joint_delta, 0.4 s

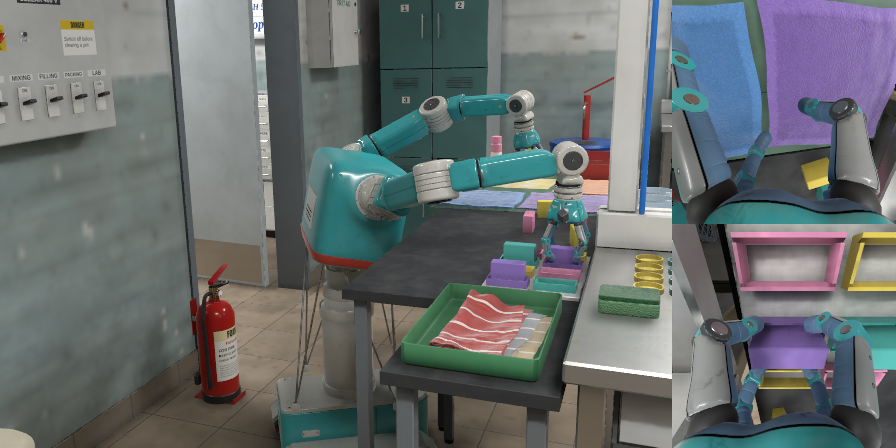R joints 74 108 -58 72 -74 99 62, 398 -668 45, 0 0 -100, -24 97 0, 58, tips 0 -36 123, 35 0 122, 0 36 122, -36 0 123. L joints 132 25 -99 48 -63 89 58, 612 42 111, 20 4 -98, 96 20 21, 43, tips 0 28 123, 97 0 108, 0 -29 123, -96 0 108. Torso joints 188. Base. Camera -312 -2133 509, 13 96 -24, 99 -14 -3

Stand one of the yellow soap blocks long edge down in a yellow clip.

R505497505492494510498501t500499501i501500501m500500501r499500501 L500500500500500500500501t500500500i500500500m500500500r500500500 B500500500
